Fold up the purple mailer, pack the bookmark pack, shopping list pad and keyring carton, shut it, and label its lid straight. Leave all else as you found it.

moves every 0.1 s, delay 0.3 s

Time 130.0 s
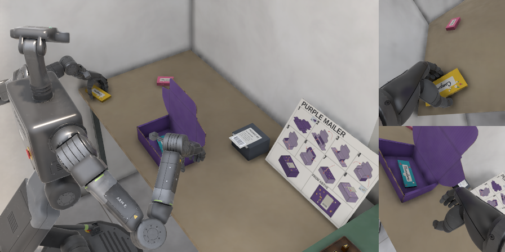C542 R500816552500600499549501587052t515513624i521580625m504580625r488581621l472582609e470802463 L390844695509599492433500426069t515494625i521410626m504410625r488409622l473407608e306798636

Lt500497500i500501500m500502500r500507500l500506501
Lt501482499i500509500m500507500r500507500l500506500
Lt502467493i499517498m500511499r500505500l500504500
L500500500t503457487i499524496m500515498r500506499
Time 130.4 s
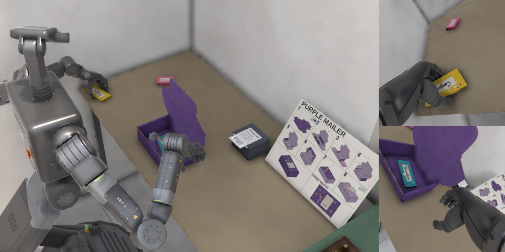C542 R500816551500600499549501587052t515513624i521580625m504580625r488581621l472582609e470802463 L390844695509599492433500426063t515491624i521414625m504413625r488412622l473412609e306798636

Lt502463489m500512498r500507499
Lt501465490i500524496m500514498l499504500
Lt500471492i500519497m500512498r501505499
Lt499478495i500515498m501510499r501503500l500503500
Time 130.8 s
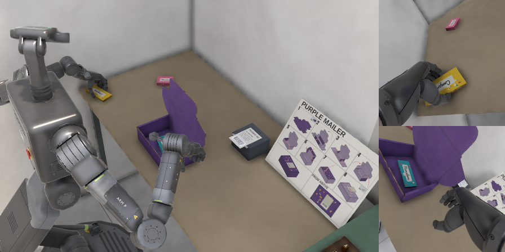C542 R500816551500600499549501587052t515513624i521580625m504580625r488581621l472582609e470802463 L391844695509599492433500426052t516483624i520416625m504416625r487417622l473418609e306798636

Lt499484497i500511499m501507499
Lt499488499i501508500m500505500r500502500
L505489495t499493499i501505500m500504500r500501500
L512470487500502500500t499494499m500503500
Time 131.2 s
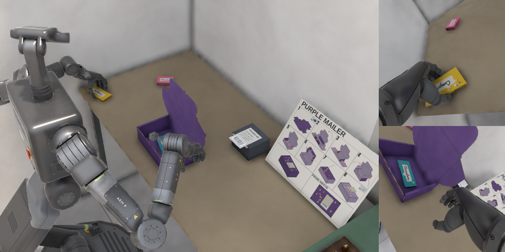C542 R500816551500600499549501587052t515513624i521580625m504580625r488581621l472582609e470802463 L390844695509599492433500426053t516485625i520418625m504418625r488418621l472422609e306798636

L523461476500504500500t499489499i500506500m500503500
L534469463500506500500t500484498i499508499m500505499r500502500
L542479455500507500500t501478496i499511499m500506499r500503500
L545483452499508500500
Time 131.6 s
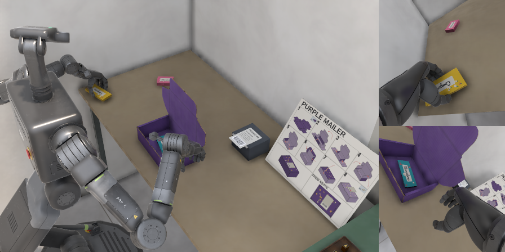C542 R499816552500600499549501587052t515513624i521580625m504580625r488581621l472582609e470802463 L392840693509599492433500426054t515487624i521418625m504418625r488418622l473422609e306797637

L545483452499508500500m500507499
L544483452500508500500t501481497
L544483452500507500500t501482497i500510499m500506499
L544484452499507500500t501483498
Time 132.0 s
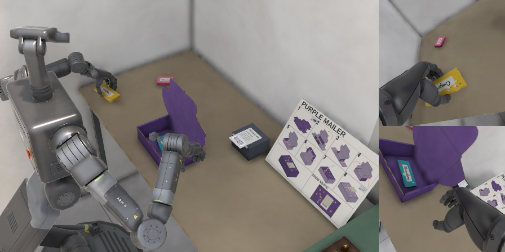C542 R500816551500600499549501587052t515513624i521580625m504580625r488581621l472582609e470802463 L405830679508599492427500432053t515486624i521418625m504418625r487418622l473422609e311797643

L545484451499508500500t500484498i500509499
L545484450500508499500
L545485451500508499500
L544490451500508500500
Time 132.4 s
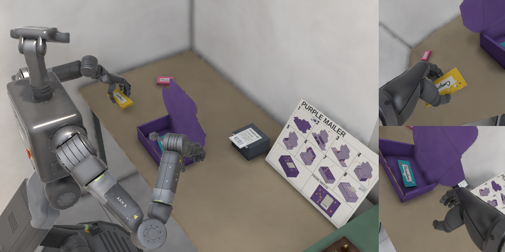C542 R500816552500600499549501587052t515513624i521580625m504580625r488581621l472582609e470802463 L423824660507599491420500440053t515486624i521418625m504418625r487418622l473422609e327799653

L544496450499508500500
L544501449499508499500
L544504450500508499500
L544506450500508500500
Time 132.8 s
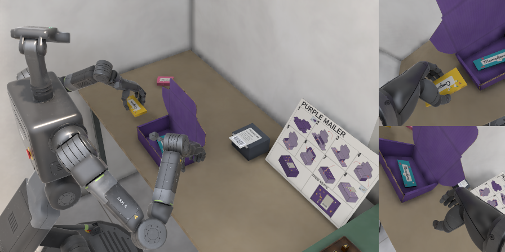C542 R500816552500600499549501587052t515513624i521580625m504580625r488581621l472582609e470802463 L441818640506599490414500449053t515486624i521418625m504418625r487418622l473422609e354808653

L544506450500508500500
L543506450500507499500
L534504461500506499500
L517502480
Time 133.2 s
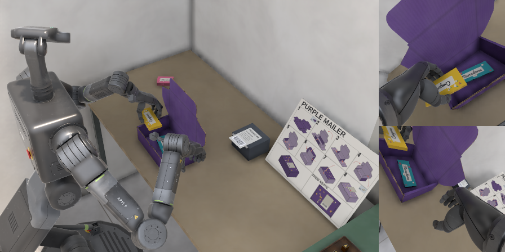C542 R500817551500600499549501587052t515513624i521580625m504580625r488581621l472582609e470802463 L462820617504599489408499460053t515486624i521418625m504418625r487418622l473422609e378814644

L504500496
hold
hold
hold
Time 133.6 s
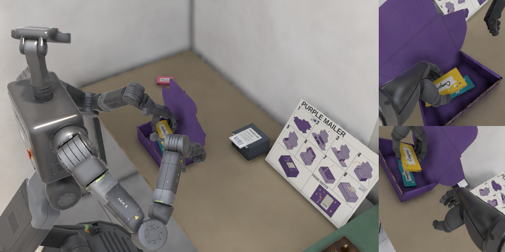C542 R500817551500600499549501587052t515513624i521580625m504580625r488581621l472582609e470802463 L476822601503599489405499467053t515486624i521418625m504418625r487418622l473422609e393814635

L499499500
L498499500
L497499501
hold
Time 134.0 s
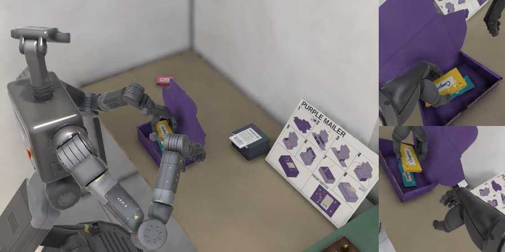C542 R500817551500600499549501587052t515513624i521580625m504580625r488581621l472582609e470802463 L475822602504599489406500467053t515486624i521418625m504418625r487418622l473422609e393815635

hold
hold
L502515499
L504532497
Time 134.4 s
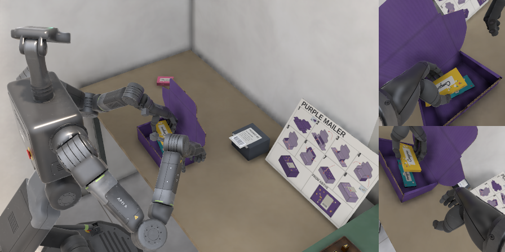C542 R500817551500600499549501587052t515513624i521580625m504580625r488581621l472582609e470802463 L475822602504599489406500467053t515486624i521418625m504418625r487418622l473422609e392815635

L504540496
L503534498
L501526499
L499518500t500487499i500507500m500504500r500502500
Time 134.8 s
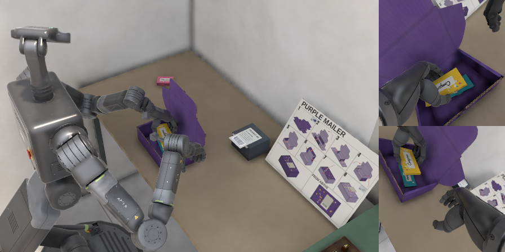C542 R500817551500600499549501587052t515513624i521580625m504580625r488581621l472582609e470802463 L476828601503599489406500467053t515486624i521418625m504418625r487418622l473422609e390816634

L499509501t500496500i500502500m500501500r500501500
Lt500501500i500499500m500499500r500499500l500499500
Lt500501500i500499500m500499500r500498500l500498500
Lt500501500i500498500m500498500r500497500l500497500
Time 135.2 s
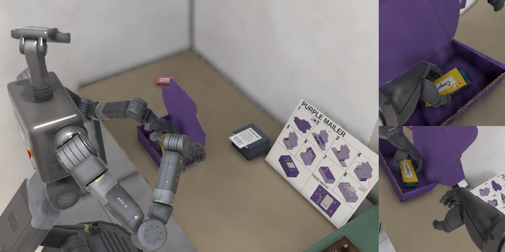C542 R500817551500600499549501587052t515513624i521580625m504580625r488581621l472582609e470802463 L477840600503599489405500467054t515487624i521418625m504418625r487418622l473422609e386819632

L499499500t500502500i500497500m500497500r500497500l500497500
Lt500506500i500494500m500494500r500495500l500493500
Lt500506500i500496500m500496500l500493500
hold
hold
